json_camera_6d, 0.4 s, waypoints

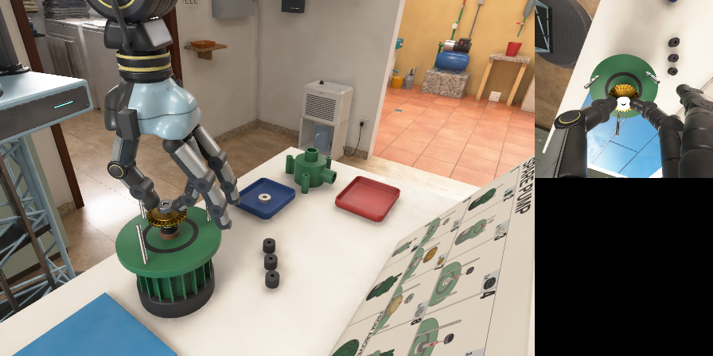R -150 29 488, -3 86 51, 99 10 -11, 20, tips 0 -23 176, 30 95 176, 0 20 178, -30 95 176. Base. Camera 467, 3 -86 -51
{"arm": {"position": [-0.150, 0.029, 0.488], "rotation": [0.144, -0.499, 0.855, 0.989, 0.101, -0.108], "gripper": 0.020, "thumb": [0.000, -0.023, 0.176], "index": [0.030, 0.095, 0.176], "middle": [0.000, 0.020, 0.178], "ring": [-0.030, 0.095, 0.176]}, "base": [0.000, 0.000, 0.000]}

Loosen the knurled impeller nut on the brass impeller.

{"arm": {"position": [-0.149, 0.029, 0.488], "rotation": [-0.585, -0.431, 0.687, 0.811, -0.279, 0.514], "gripper": 0.005, "thumb": [0.000, -0.012, 0.172], "index": [0.030, 0.094, 0.176], "middle": [0.000, 0.004, 0.171], "ring": [-0.030, 0.095, 0.176]}, "base": [0.000, 0.000, -0.001]}
